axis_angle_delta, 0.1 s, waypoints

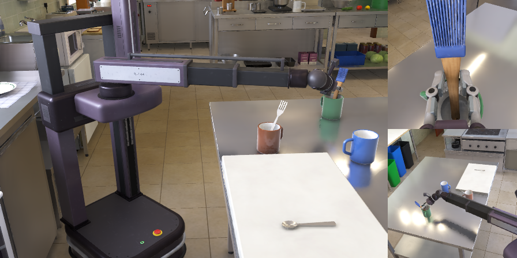R 785 588 1005, 3 91 -41, 100 -4 0, 21. Camera 1441 -950 1517, -64 66 -40, 72 69 -2

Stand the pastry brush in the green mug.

position: -0.1 0.1 0.0; rotation: 0.26 -0.96 0.00 0.2; gripper: 5.0
